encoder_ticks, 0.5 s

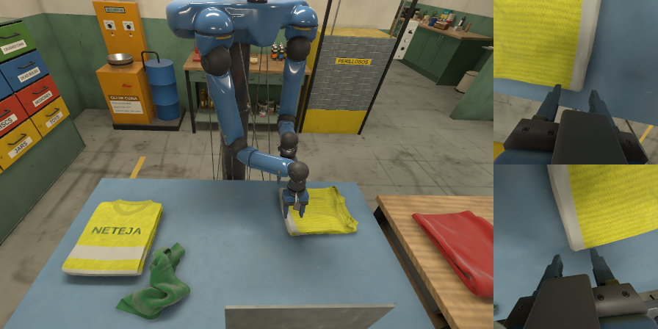R joints -12 14 93 0 -101 -136, 534 -120 916, 11 2 -99, 53 85 7, 55. L joints -42 0 111 -5 -107 8, 365 -12 916, 11 1 -99, -53 -85 -7, 55. Torso joints 756. Base. Camera 901 -651 1690, -61 46 -65, 57 82 5
1910,2209,3111,2043,898,501,55,1576,2050,3312,1992,832,2135,55,756,0,0,2048

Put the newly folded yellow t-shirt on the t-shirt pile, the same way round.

1939,2201,3045,2104,967,484,50,1543,2068,3211,1957,859,2165,48,756,0,0,2048
